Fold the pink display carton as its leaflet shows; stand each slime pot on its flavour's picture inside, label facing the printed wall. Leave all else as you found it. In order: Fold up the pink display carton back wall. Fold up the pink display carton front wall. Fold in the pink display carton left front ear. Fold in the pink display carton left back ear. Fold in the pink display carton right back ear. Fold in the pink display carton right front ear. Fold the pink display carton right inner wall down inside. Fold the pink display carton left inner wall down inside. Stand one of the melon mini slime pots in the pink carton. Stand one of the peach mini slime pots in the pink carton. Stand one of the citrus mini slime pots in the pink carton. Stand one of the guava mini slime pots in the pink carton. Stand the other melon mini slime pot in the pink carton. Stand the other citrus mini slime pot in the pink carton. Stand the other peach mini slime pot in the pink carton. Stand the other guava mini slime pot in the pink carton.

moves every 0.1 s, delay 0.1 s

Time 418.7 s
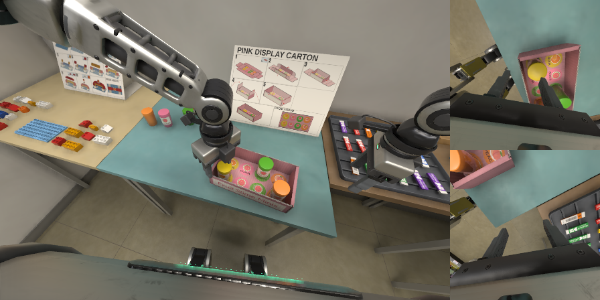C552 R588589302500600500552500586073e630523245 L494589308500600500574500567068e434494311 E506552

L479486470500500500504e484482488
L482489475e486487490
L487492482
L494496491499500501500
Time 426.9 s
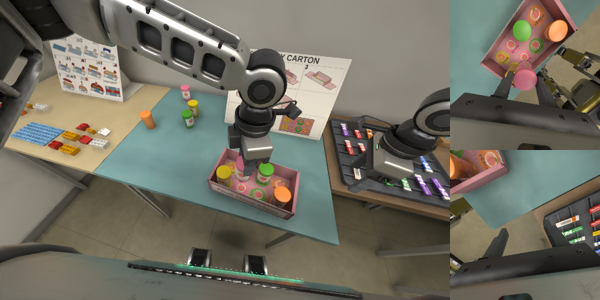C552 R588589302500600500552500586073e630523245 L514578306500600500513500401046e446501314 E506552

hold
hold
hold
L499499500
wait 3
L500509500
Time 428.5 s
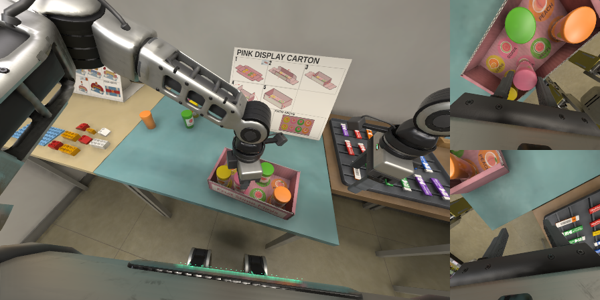C552 R588589302500600500552500586073e630523245 L514599306500600500512500401046e451511317 E506552

L500502500500500500510e501501500
L500501500500500500507
hold
hold
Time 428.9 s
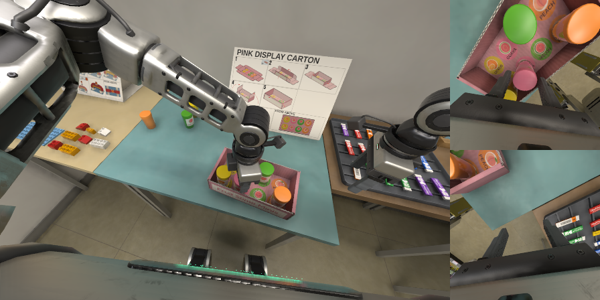C552 R588589302500600500552500586073e630523245 L514601306500600500512500401053e451512317 E506552

L500498500
L500490500
L499483499
L495482493
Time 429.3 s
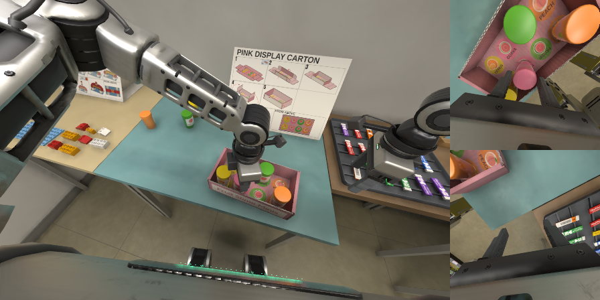C552 R588589302500600500552500586073e630523245 L514598306500600500512500401053e450510317 E506552

L490483486500500500507
L485483478
L481483472500500500513
L478485469
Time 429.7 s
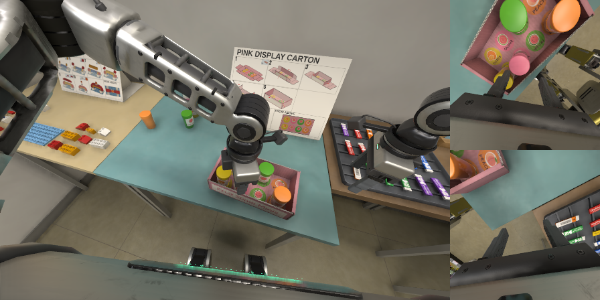C552 R588589302500600500552500586073e630523245 L509590299500600500512500401068e445503315 E506552

L478486469500500500504e488484494
L483489475e492486495
L488493482
L493497491
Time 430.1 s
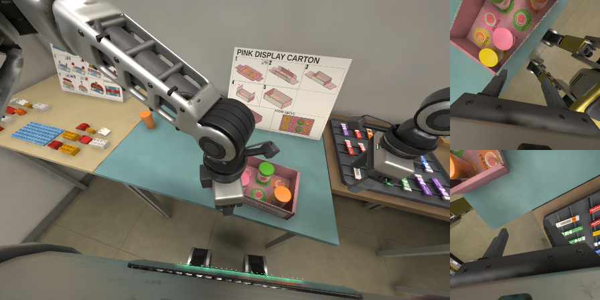C552 R588589302500600500552500586073e630523245 L501585288500600501512501401072e441499313 E506552

L498499498
hold
L500500500
B501500499
B508500489
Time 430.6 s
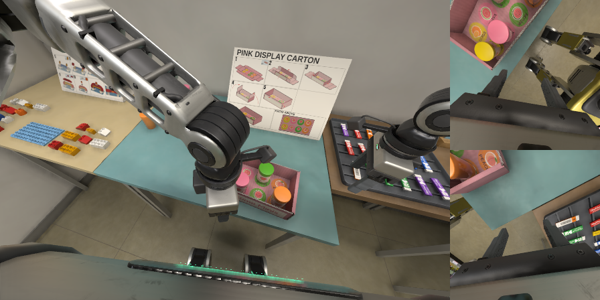C552 R588589302500600500552500586073e630523245 L499584285500600500512500401072e440498313 E506552

B521499472
R501501501 B532499458
L502501502 B534499455
B526499465
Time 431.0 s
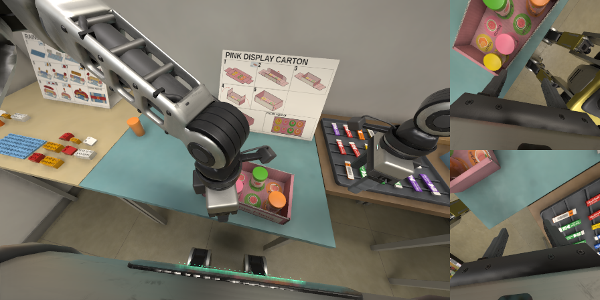C552 R588589302500600500552500586073e631523244 L499584285500600500512500401072e442498316 E506552

B512500483
L499499498
hold
hold
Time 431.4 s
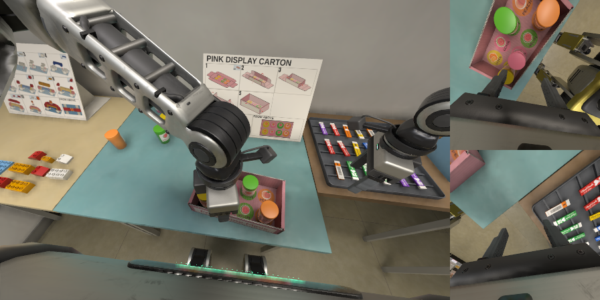C552 R588589302500600500552500586073e630523245 L499584285500600500512500401072e440498313 E506552

hold
hold
hold
L493501509500499500500
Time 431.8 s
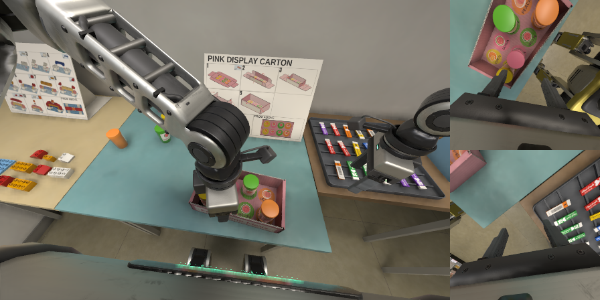C552 R588589302500600500552500586073e630523245 L499584285500600500512500401072e440498313 E506552

L484502520500498500500
L477503529500497500500
L473504534500497500500
L470504537500496500500
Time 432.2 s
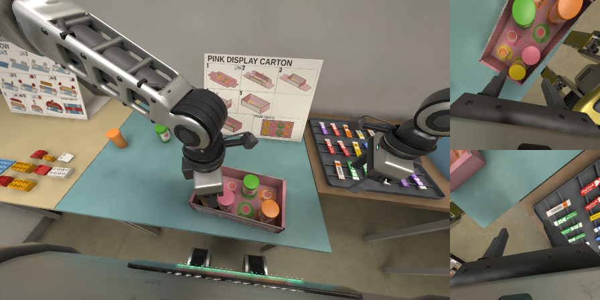C552 R588589302500600500552500586073e630523245 L490586297500600500516500401072e426500311 E506552

L469504538500496500500
L469504538500496500500e468505487
L470504538500496501500
L470504539501495501500
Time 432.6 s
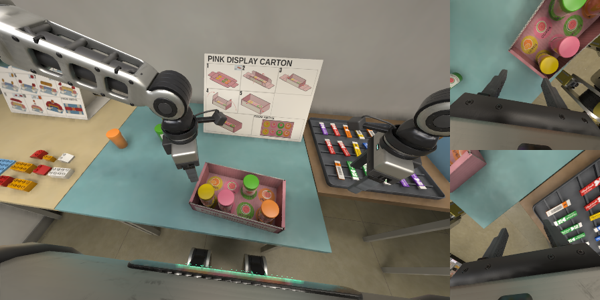C552 R588589302500600500552500586073e630523245 L476588314500600500522499402072e410504306 E506552

L470504538501495500500
L470504538500496500500
L470504538500496500500
L470504538500496501500e491505495
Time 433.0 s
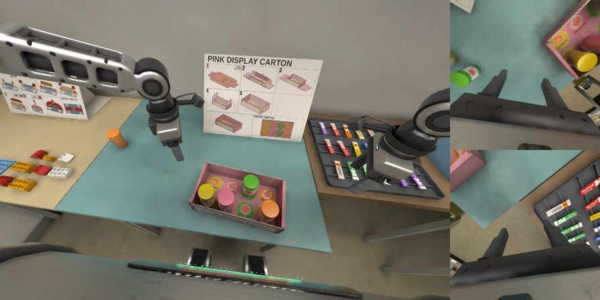C552 R588589302500600500552500586073e630524245 L462589331501600500529499404072e402508301 E506552

L470504538501496501500e495504497
L470504539501496500500e497506499
L470504538500496500500
L470504537500496500500
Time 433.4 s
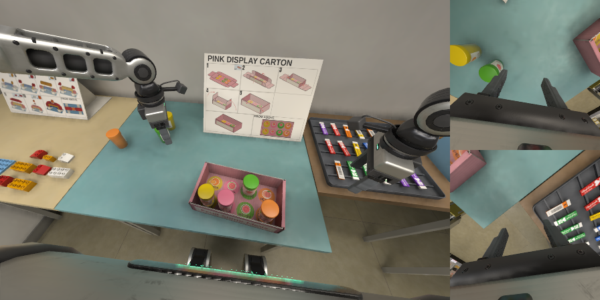C552 R588589302500600500552500586073e630523245 L449591348500600499534499406072e401510301 E506552

L472504536501496500500
L477503530501496501500
L483502522
L491501512
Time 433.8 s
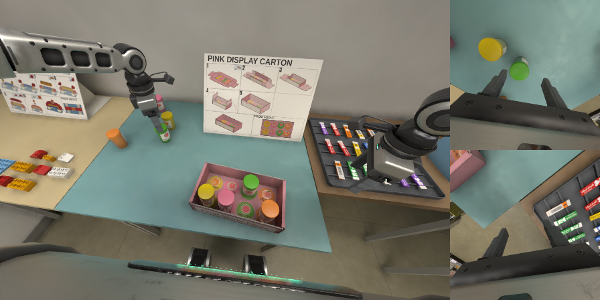C552 R588589302500600500552500586073e630523245 L438592361500600500539500408072e402514303 E506552

hold
hold
hold
L500505500500500500497
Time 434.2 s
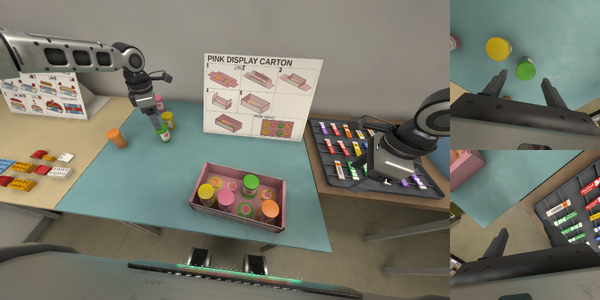C552 R588589302500600500552500586073e630523245 L438592362500600500539500408072e403514303 E506552

L500512500500500500493
L501516500e503505503
L501517500e504503503
L501514500
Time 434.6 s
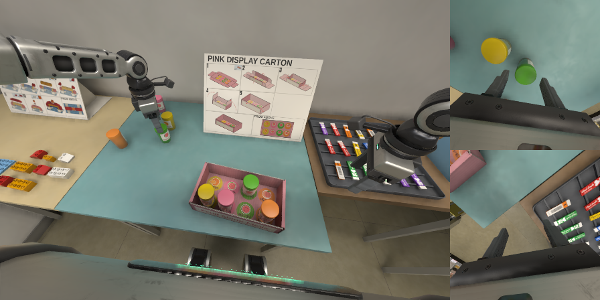C552 R588589302500600500552500586073e630523245 L438599362500600500539500408065e404516305 E506552

L501510500
L500505500
hold
L500500500
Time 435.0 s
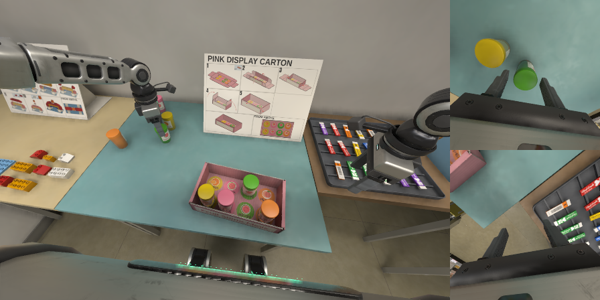C552 R588589302500600500552500586073e630523245 L438602362500600500539500408065e404518305 E506552

L500500499500500500478
hold
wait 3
L500499501
L502494499500501500500
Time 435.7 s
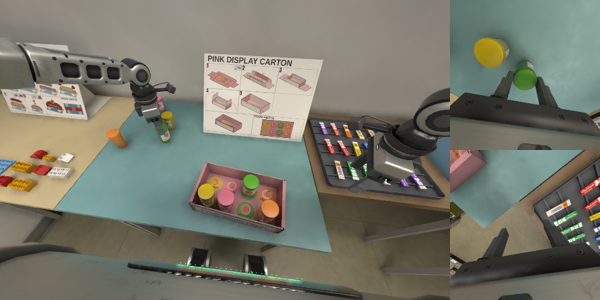C552 R588589302500600500552500586073e630523245 L438602362500600500539500408046e404518305 E506552

L505486495500504500500
L513480488500508500500
L523478479500512500500
L530478472500515500500
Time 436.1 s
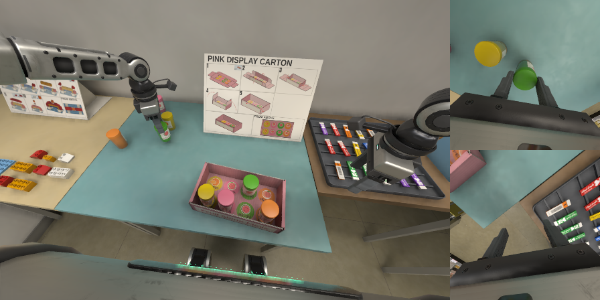C552 R588589302500600500552500586073e630523245 L441596359500600500533500406046e403515304 E506552

L534477469499516500500e500484496
L534477468499516500500e503484498
L535478467499515500500e505484499
L535480467500515499500e508486501
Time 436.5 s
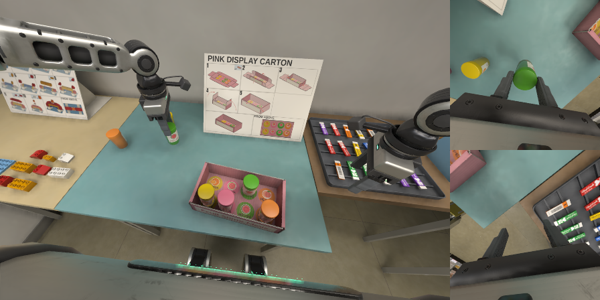C552 R588589302500600500552500586073e630523245 L457585344500600500507500400046e404507302 E506552

L536483466500516500500e510487503
L537488466499516500500e516489507
L538494465499515500500e519490509
L539497465500515499500e524493511
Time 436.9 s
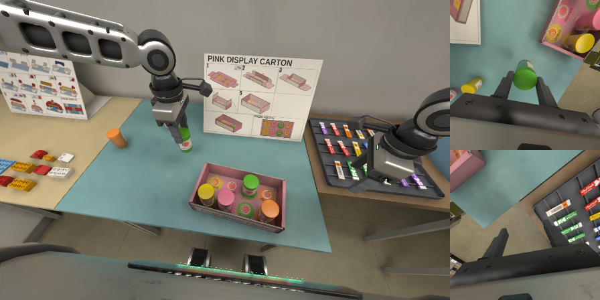C552 R588589302500600500552500586073e630523245 L471579331499600500485500401046e408503304 E506552

L538499465500516500500e528494512
L538500464499515500500e532494512
L538500464499515499500e535495511
L538499465500516499500
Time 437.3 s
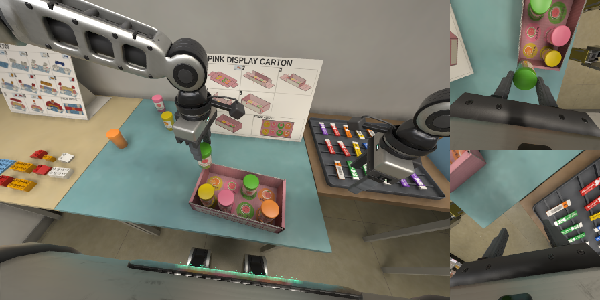C552 R588589302500600500552500586073e630523245 L488578315499600500463500407046e421499309 E506552

L538499465500516500500
L538500465500515500500
L537500465500515500500e545498503
L532500470500513499500e540498500
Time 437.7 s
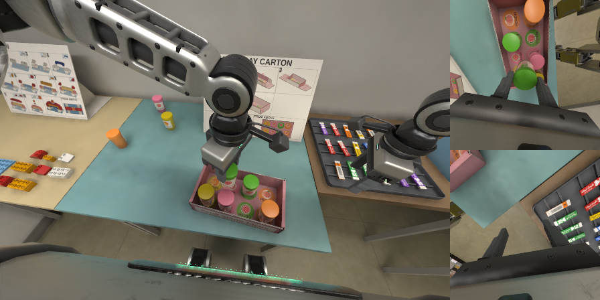C552 R588589302500600500552500586073e630523245 L505578299499600500442500419046e439498313 E506552

L524500478499510499500e530498498
L514500487499506500500e518501499
L506499495
hold
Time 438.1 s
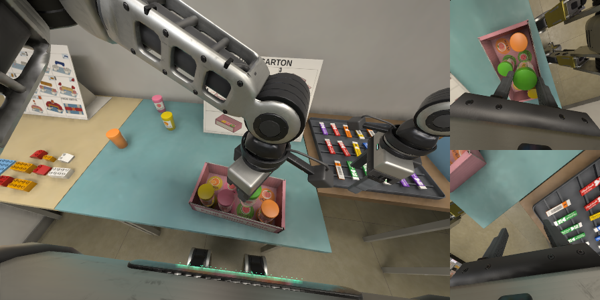C552 R588589302500600500552500586073e630523245 L516578289499600500429499429046e454498313 E506552

hold
hold
L500509500
L500519500
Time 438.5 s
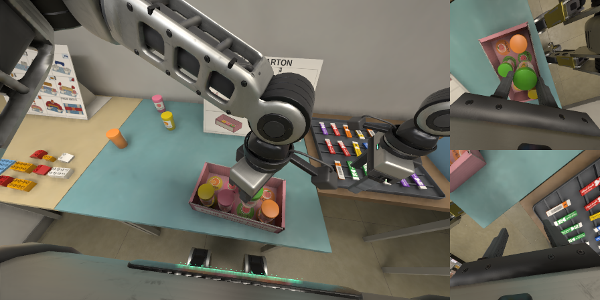C552 R588589302500600500552500586073e630523245 L517579289500600500429500429046e454498313 E506552

L500529500
L499536500
L499535500
L500529500e510514502
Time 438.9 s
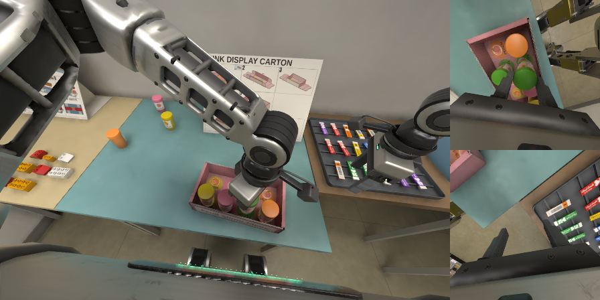C552 R588589302500600500552500586073e630523245 L516594289500600500429500429046e458507315 E506552

L500520499
L500512500
L500506500
L500502500500500500510
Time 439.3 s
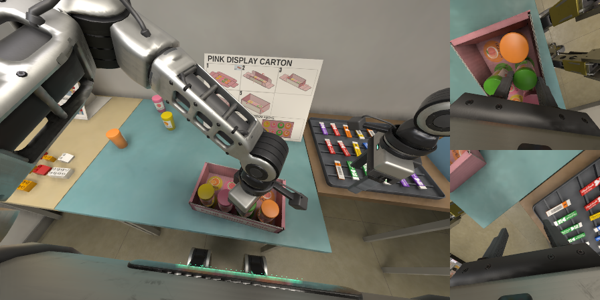C552 R588589302500600500552500586073e630523245 L516601289500600500430500429046e460510316 E506552

L500501500500500500507
hold
hold
L500498500
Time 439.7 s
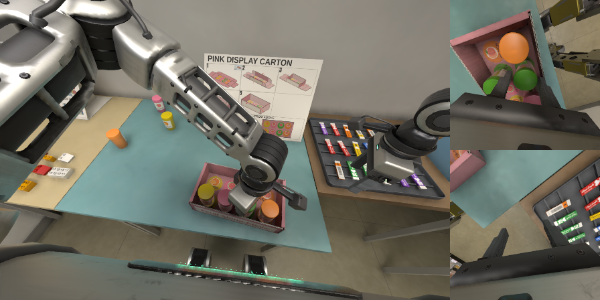C552 R588589302500600500552500586073e630523245 L516601289500600500430500429053e460510316 E506552

L500490500
L499483502
L492481510
L483482519500500500503
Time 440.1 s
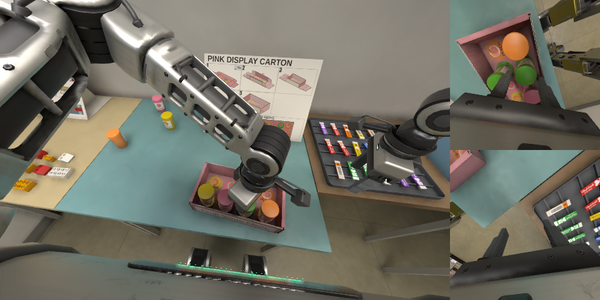C552 R588589302500600500552500586073e630523245 L516596290500600500429500429053e459508315 E506552

L475488529
L469496537e460495499
L467499541
L466500541500500500503
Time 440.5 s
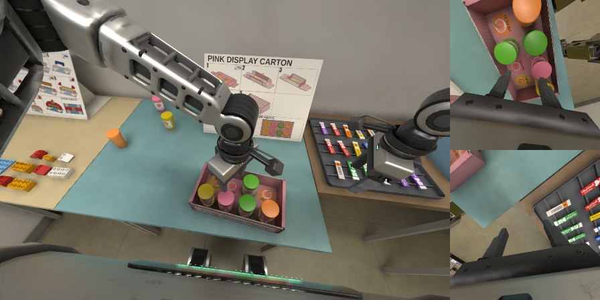C552 R588589302500600500552500586073e630523245 L504592304500600500429500429056e443504315 E506552

L465501540
L466501540
L467500540
L466500541501500500504e475503492
